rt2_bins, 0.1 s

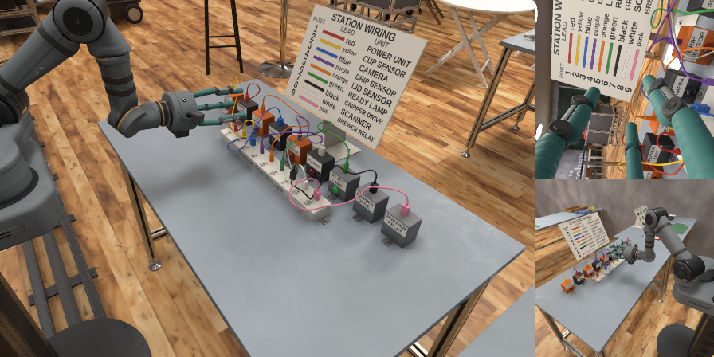R 646 38 210, 99 -1 -15, -9 -82 -57, 60. Base. Camera 180 -791 694, 45 65 -62, 82 -57 0

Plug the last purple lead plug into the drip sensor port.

0 124 132 130 128 128 128 134 128 128 128
